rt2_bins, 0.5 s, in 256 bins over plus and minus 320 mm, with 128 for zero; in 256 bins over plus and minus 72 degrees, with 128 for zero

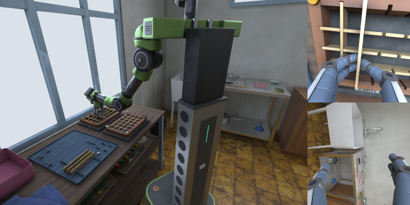R 432 -609 306, 65 -71 -28, 19 -21 96, 126, tips 0 -75 146, 12 74 147, -12 74 147. L 626 421 66, -3 8 -100, 53 -85 -8, 1, tips 0 10 145, 12 -9 146, -12 -9 146. Base. Camera -654 619 721, 79 -46 -40, -51 -86 -1

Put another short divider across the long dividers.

0 128 128 128 128 128 128 0 128 128 128 128 128 128 128 128 128 128 128 128 128 128 128 236 128 132 129 128 124 129 128 124 129 128 128 128
